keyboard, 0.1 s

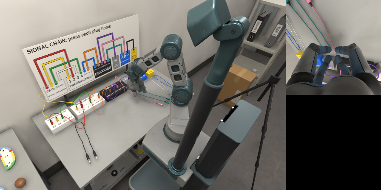R 2 865 938, 7 93 37, -99 4 10, 22, tips 0 -21 157, 20 0 157, 0 20 157, -20 0 156. Base. Camera 965, 4 70 72, 100 -6 0

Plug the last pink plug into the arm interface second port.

> d10 f1 s2 e11
